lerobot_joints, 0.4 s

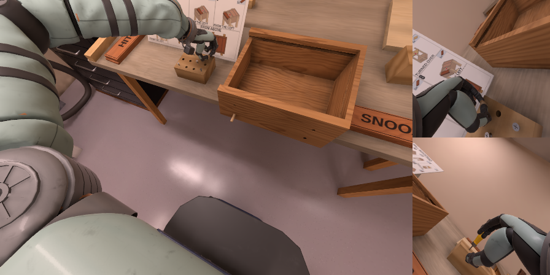R joints 19 47 8 131 42 -50 38, 568 -274 869, 68 19 -71, 69 18 71, 43, tips 13 12 105, 18 67 106, 4 67 105. L joints 97 80 -94 95 96 -36 25, 635 291 766, 0 0 -100, -90 44 0, 0, tips 15 -29 90, 16 -46 91, 5 -36 60. Torso joints 107. Base. Head 27 50. Camera 222 35 1178, 29 29 -91, 43 -89 -15
{"right_j1.pos": 18.6, "right_j2.pos": 47.3, "right_j3.pos": 7.6, "right_j4.pos": 131.3, "right_j5.pos": 41.8, "right_j6.pos": -50.0, "right_j7.pos": 37.8, "right_grip.pos": 53, "right_thumb_x.pos": 12.9, "right_thumb_y.pos": 11.6, "right_thumb_z.pos": 104.6, "right_index_x.pos": 17.7, "right_index_y.pos": 66.5, "right_index_z.pos": 105.6, "right_middle_x.pos": 4.0, "right_middle_y.pos": 67.0, "right_middle_z.pos": 105.5, "left_j1.pos": 97.4, "left_j2.pos": 80.0, "left_j3.pos": -93.7, "left_j4.pos": 95.2, "left_j5.pos": 96.2, "left_j6.pos": -36.2, "left_j7.pos": 25.2, "left_grip.pos": 0, "left_thumb_x.pos": 14.7, "left_thumb_y.pos": -29.0, "left_thumb_z.pos": 90.1, "left_index_x.pos": 15.6, "left_index_y.pos": -45.8, "left_index_z.pos": 91.4, "left_middle_x.pos": 5.1, "left_middle_y.pos": -36.3, "left_middle_z.pos": 60.4, "t1.pos": 106.7, "forward.pos": 0.0, "left.pos": 0.0, "turn_left.pos": 0.0, "pan.pos": 27.0, "tilt.pos": 49.9}

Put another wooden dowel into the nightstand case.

{"right_j1.pos": 18.6, "right_j2.pos": 47.3, "right_j3.pos": 7.6, "right_j4.pos": 131.3, "right_j5.pos": 41.8, "right_j6.pos": -50.0, "right_j7.pos": 37.8, "right_grip.pos": 53, "right_thumb_x.pos": 12.5, "right_thumb_y.pos": 11.4, "right_thumb_z.pos": 104.6, "right_index_x.pos": 17.6, "right_index_y.pos": 66.7, "right_index_z.pos": 105.6, "right_middle_x.pos": 4.0, "right_middle_y.pos": 67.0, "right_middle_z.pos": 105.4, "left_j1.pos": 97.7, "left_j2.pos": 80.2, "left_j3.pos": -93.6, "left_j4.pos": 95.5, "left_j5.pos": 96.4, "left_j6.pos": -36.6, "left_j7.pos": 25.4, "left_grip.pos": 0, "left_thumb_x.pos": 14.8, "left_thumb_y.pos": -30.6, "left_thumb_z.pos": 89.5, "left_index_x.pos": 15.6, "left_index_y.pos": -43.3, "left_index_z.pos": 90.7, "left_middle_x.pos": 5.1, "left_middle_y.pos": -36.4, "left_middle_z.pos": 58.6, "t1.pos": 106.7, "forward.pos": -0.2, "left.pos": -0.1, "turn_left.pos": 0.0, "pan.pos": 26.9, "tilt.pos": 49.9}
